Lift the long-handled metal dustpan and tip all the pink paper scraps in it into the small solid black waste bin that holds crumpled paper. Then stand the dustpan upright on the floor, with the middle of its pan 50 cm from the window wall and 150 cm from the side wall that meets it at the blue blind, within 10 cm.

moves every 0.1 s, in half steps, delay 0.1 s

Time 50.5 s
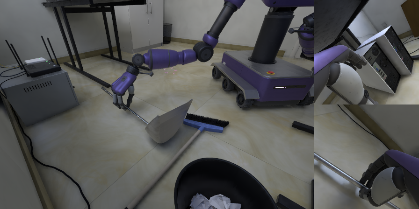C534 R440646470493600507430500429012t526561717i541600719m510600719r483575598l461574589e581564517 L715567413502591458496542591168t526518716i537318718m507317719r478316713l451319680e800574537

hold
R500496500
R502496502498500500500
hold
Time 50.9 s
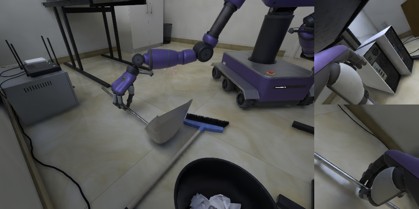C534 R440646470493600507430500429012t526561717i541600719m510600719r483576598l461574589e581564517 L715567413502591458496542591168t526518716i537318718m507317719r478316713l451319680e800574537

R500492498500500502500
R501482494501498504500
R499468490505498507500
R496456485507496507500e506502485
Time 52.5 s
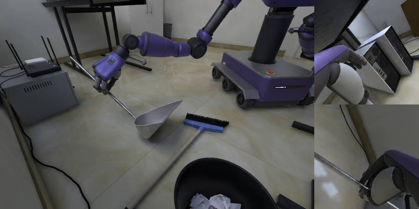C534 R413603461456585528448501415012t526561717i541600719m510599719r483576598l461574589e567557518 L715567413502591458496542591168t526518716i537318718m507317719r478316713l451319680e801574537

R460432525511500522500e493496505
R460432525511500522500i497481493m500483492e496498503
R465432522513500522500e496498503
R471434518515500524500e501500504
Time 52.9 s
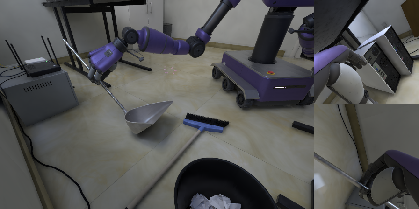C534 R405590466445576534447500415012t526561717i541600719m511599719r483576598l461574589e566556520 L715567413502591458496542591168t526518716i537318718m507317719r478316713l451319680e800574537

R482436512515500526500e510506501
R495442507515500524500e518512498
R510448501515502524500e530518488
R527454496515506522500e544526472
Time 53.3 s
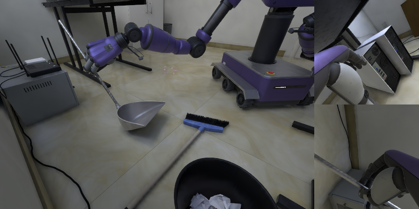C534 R401576469433561542447500415012t527561717i542599719m512599719r483576598l461574589e567557521 L715568413502591458496542591168t526518716i537318718m507317719r478316713l451319680e800574537

R545460492515512520500
R558466486514516518500
R565470478514518518500
R568474475516520516500
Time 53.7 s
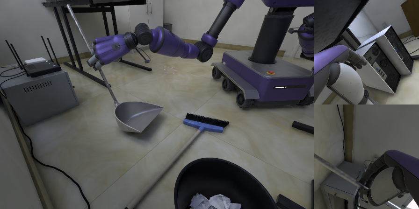C534 R411567468429546553440499420012t527561717i542599719m512599719r483576598l461574589e579563515 L715567413502591458496542591168t526518716i537318718m507317719r478316713l451319680e800574537

R567478469516522514500
R565482464515524512500
R562486460515524510500
R558488455517522510500
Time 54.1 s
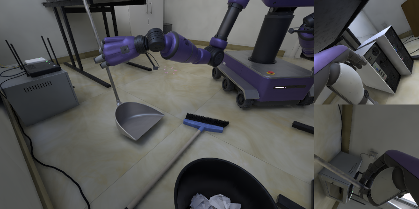C534 R425562462433532567429499430012t527561717i542599719m512599719r483576598l461574589e593567500 L715567413502591458496542591168t526518716i537318718m507317719r478316713l451319680e800574537

R553490453517520510500
R547492450515518508500
R543494451515516508500
R539494451515514506500
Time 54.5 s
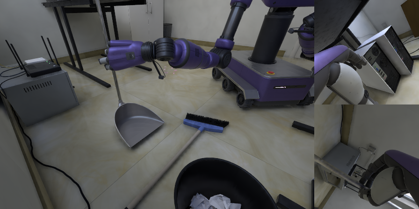C534 R438559452442517580419499442012t527561717i542599719m512599719r483576598l461574589e600566485 L715567413502591458496542591168t526518716i537318718m507317719r478316713l451319680e800574537

R535494452513510506500
R530494456511506506500
R526496459509504505500
R523498463508502503500
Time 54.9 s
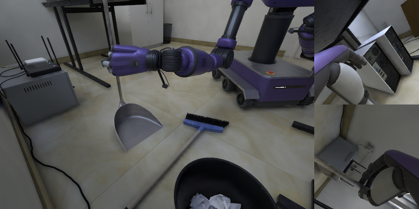C534 R444557443446505584416500446012t527561717i542599719m512599719r483576598l461574589e600564479 L715567413502591458496542591168t526518716i537318718m507317719r478316713l451319680e800574537

R522500469508502503500
R518504474506500501500
R513508482504500501500
hold
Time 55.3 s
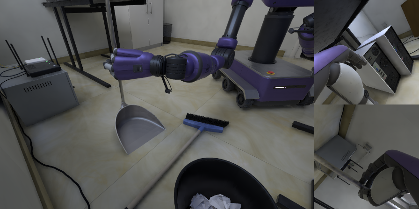C534 R448558437447500585415500447012t527561717i542599719m512599719r483576598l461574589e600564477 L715568413502591458496542591168t526518716i537318718m507317719r478316713l451319680e800574537

hold
hold
hold
hold
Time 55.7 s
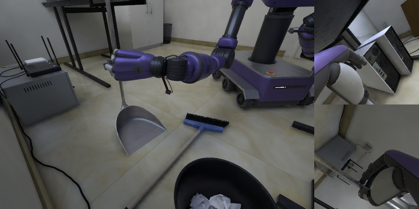C534 R448558437447500585415500447012t527561717i542599719m512599719r483576598l461574589e600564477 L715567413502591458496542591168t526518716i537318718m507317719r478316713l451319680e800574537

hold
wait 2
R499500504500500498500
R497504506
R495506507
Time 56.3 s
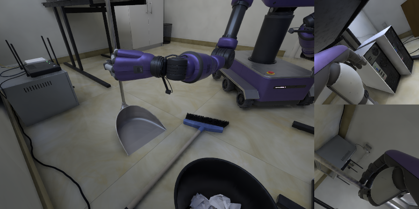C534 R448558437447500585415501447012t527561717i542599719m512599719r483576598l461574589e600564477 L715567413502591458496542591168t526518716i537318718m507317719r478316713l451319680e800574537

R495506505
hold
hold
R500498502500500500500
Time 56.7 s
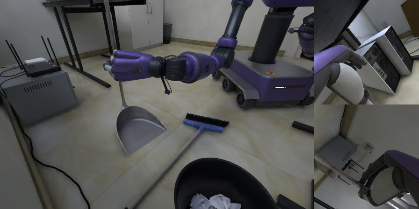C534 R447559438447500585415501447012t527560717i542599719m512599719r483576598l461574589e600564477 L715567413502591458496542591168t526518716i537318718m507317719r478316713l451319680e800574537

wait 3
Rt502528491i497485494m498487494
Rt501512497i499494498m499494498
Rt500499500i500501500m500501500
Rt500498500i500502500m501502500
Rt500497500i500503500m501503500
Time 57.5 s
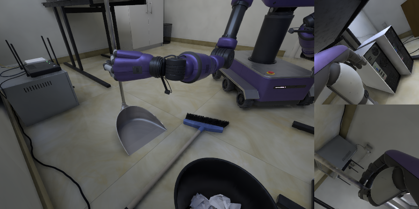C534 R447559438447500585415501447016t527558718i542600719m512600719r483576598l461574589e600564477 L715567413502591458496542591168t526518716i537318718m507317719r478316713l451319680e800574537

Rt500497500i500504500m500504500r501500500l499500500
Rt500490500i500512500m500512500r501497506l500497505
Rt500493500m499511500l500499506
Rt500496500r500496512l501498506
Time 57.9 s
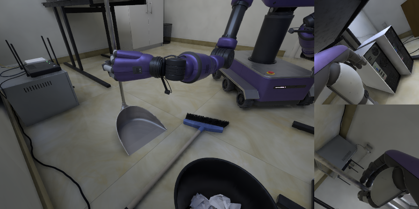C534 R447559438447500585415501447031t527551718i542608719m512609719r484574601l460572591e600564477 L715567413502591458496542591168t526518716i537318718m507317719r478316713l451319680e800574537

Rl502496506
R502498500t500499500i500502500m500502500r499500507l502497506
R510500487t500491500i500510500m500510500r499500504l501500505
R520500470t500482500i500519500m500518500r499500504l501501505
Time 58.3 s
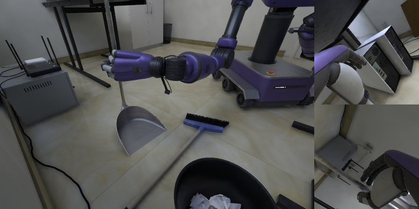C534 R447559438447500585415501447039t526549718i542614719m511614719r483571611l462568599e600564477 L715567413502591458496542591168t526518716i537318718m507317719r478316713l451319680e800574537

R533494448t500476500i500524500m500524500l501500503
R541484433t500474500i500526500m500526500r500500502
R546472425t500474500i500526500m500526500l501499501e493482461
R546460427t500474500i500526500m500526500e487480464
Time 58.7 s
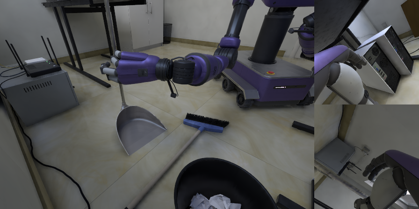C534 R456556424447500585415501447106t526516718i542648719m511648719r483571615l463569603e601562470 L715567413502591458496542591168t526518716i537318718m507317719r478316713l451319680e800574537

R540448439t501479501i499520501m500526500e494478455
R533438446t500475499i499523500m500526500
R523442463t500481498i500516499
R515452476
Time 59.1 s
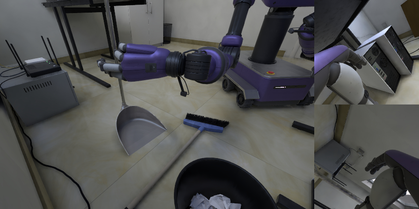C534 R463546413447500585416501447163t527489718i541677720m511678720r483571615l463568604e602559464 L715567413502591458496542591168t526518716i537318718m507317719r478316713l451319680e800574537

R507472491i500503499
Rm500501500
hold
hold
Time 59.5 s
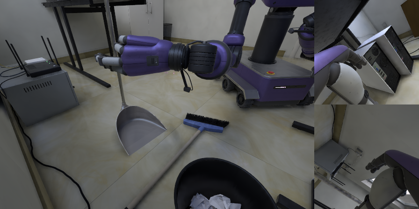C534 R464542410447501585415501447168t526481716i541681719m511683720r483571615l463568604e602557460 L715567413502591458496542591168t526518716i537318718m507317719r478316713l451319680e800574537

hold
hold
hold
hold
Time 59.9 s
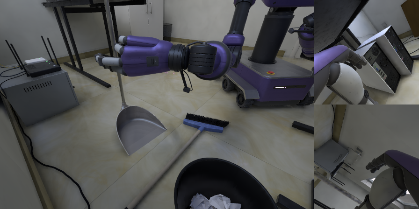C534 R464542411447500585415501447168t526481716i541681719m511683720r483571615l463568604e602557460 L715567413502591458496542591168t526518716i537318718m507317719r478316713l451319680e800574537

hold
hold
hold
hold
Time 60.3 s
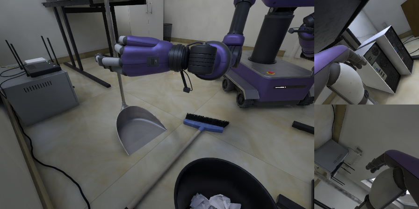C534 R464542411447500585415501447168t526481716i541681719m511683720r483571615l463568604e602557460 L715567413502591458496542591168t526518716i537318718m507317719r478316713l451319680e800574537

done
